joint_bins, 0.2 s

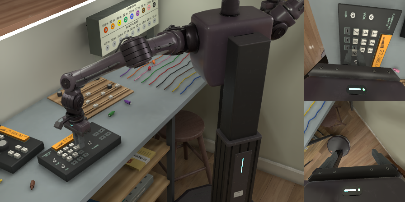R joints 16 136 -6 125 -72 43 123, 325 -393 329, 0 0 -100, 0 -100 0, 110. L joints 69 138 -106 93 -59 14 -11, -4 663 86, 0 0 -100, 84 54 0, 15. Torso joints 805. Base. Camera -1244 736 1038, 81 -25 -53, -31 -95 -3

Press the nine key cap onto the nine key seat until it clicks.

128 128 128 128 128 128 128 255 129 127 125 127 130 127 128 0 128 128 128 128
